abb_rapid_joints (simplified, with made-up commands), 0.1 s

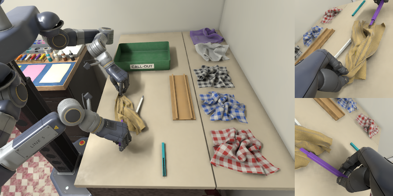R joints 77 78 -82 119 64 -72 33, 444 -260 48, -2 0 -100, 99 16 -2, 5, tips 15 36 125, 21 57 126, 3 56 126, -13 48 121, -27 50 109. L joints 43 71 -87 125 47 -73 52, 401 34 34, 2 -12 -99, -86 50 -7, 0, tips 14 -44 123, 22 -52 126, 2 -49 127, -12 -47 121, -28 -49 109. Torso joints 561. Base. Camera 602 -637 641, -7 71 -70, 100 4 -7
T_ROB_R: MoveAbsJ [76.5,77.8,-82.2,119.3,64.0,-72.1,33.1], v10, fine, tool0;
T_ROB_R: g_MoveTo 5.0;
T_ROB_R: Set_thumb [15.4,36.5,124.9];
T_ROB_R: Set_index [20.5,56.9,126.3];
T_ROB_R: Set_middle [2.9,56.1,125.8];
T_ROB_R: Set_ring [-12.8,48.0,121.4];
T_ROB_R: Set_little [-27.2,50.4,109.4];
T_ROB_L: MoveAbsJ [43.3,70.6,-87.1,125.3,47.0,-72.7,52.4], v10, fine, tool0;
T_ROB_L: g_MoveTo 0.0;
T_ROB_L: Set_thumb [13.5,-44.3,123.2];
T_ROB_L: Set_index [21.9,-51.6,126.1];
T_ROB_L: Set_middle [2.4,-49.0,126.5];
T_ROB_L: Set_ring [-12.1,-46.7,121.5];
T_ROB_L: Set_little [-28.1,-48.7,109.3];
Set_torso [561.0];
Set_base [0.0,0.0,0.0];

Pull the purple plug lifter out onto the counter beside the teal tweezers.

T_ROB_R: MoveAbsJ [77.5,77.6,-82.2,119.2,63.9,-71.7,32.4], v40, fine, tool0;
T_ROB_R: g_MoveTo 0.0;
T_ROB_R: Set_thumb [18.0,64.5,113.3];
T_ROB_R: Set_index [20.1,40.4,120.0];
T_ROB_R: Set_middle [4.1,46.8,121.4];
T_ROB_R: Set_ring [-12.8,48.4,121.4];
T_ROB_R: Set_little [-27.5,50.9,109.4];
T_ROB_L: Set_thumb [20.3,-78.5,102.7];
T_ROB_L: Set_index [18.6,-27.6,113.9];
T_ROB_L: Set_middle [5.6,-35.3,118.8];
T_ROB_L: Set_ring [-12.1,-47.5,121.7];
T_ROB_L: Set_little [-27.9,-49.4,109.3];
